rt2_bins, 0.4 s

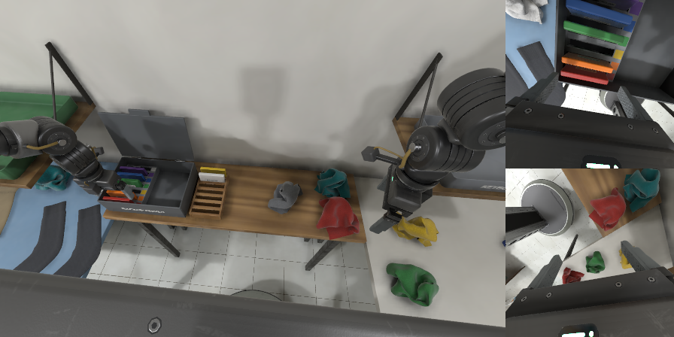R 380 -269 302, 0 0 -100, 94 -34 0, 110. L 440 520 110, 1 0 -100, 0 -100 0, 110. Base. Head 6 55. Camera 122 8 777, 58 6 -81, 10 -99 0

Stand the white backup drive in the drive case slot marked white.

0 128 128 128 128 128 128 0 152 70 136 128 114 128 0 128 128 128 128 128
